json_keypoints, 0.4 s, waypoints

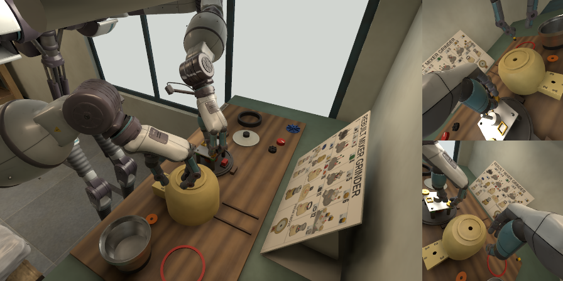R 744 -215 197, 1 1 -100, 86 51 1, 27, tips 22 34 153, 33 82 155, 9 82 155. L 723 8 127, 0 1 -100, -88 47 1, 4, tips 20 -45 153, 35 -71 154, 9 -68 153. Base. Camera 1026 -508 629, -40 67 -62, 87 50 -2
{"right": {"points": [743.7, -215.7, 317.0, 723.9, -227.1, 196.8, 764.8, -203.0, 197.1], "thumb": [21.6, 33.9, 152.8], "index": [33.5, 81.7, 154.7], "middle": [8.9, 81.8, 154.6]}, "left": {"points": [722.7, 6.0, 247.4, 711.9, 13.3, 127.5, 733.2, 2.0, 127.3], "thumb": [20.4, -45.3, 153.4], "index": [34.6, -71.2, 154.5], "middle": [9.0, -68.4, 153.1]}, "base": [0.0, 0.0, 0.000]}

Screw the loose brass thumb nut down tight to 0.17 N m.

{"right": {"points": [744.8, -216.7, 315.4, 724.7, -228.2, 195.3, 765.9, -203.9, 195.6], "thumb": [21.7, 33.8, 152.8], "index": [32.5, 81.8, 154.8], "middle": [8.9, 82.9, 154.7]}, "left": {"points": [722.7, 7.3, 252.4, 709.0, 10.7, 132.5, 736.2, 4.2, 132.4], "thumb": [21.4, -45.3, 153.4], "index": [33.5, -69.9, 154.8], "middle": [9.9, -75.8, 157.7]}, "base": [-0.1, 0.4, 0.000]}
